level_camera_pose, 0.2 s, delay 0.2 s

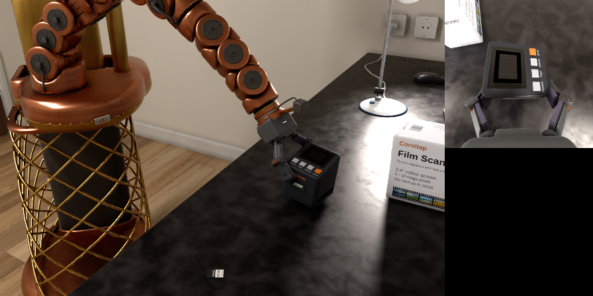R 159 530 906, 50 75 -44, -67 1 -74, 88. Camera 601, -2 46 89, 100 4 0
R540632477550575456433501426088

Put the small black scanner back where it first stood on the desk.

R544636475546567442422501438078
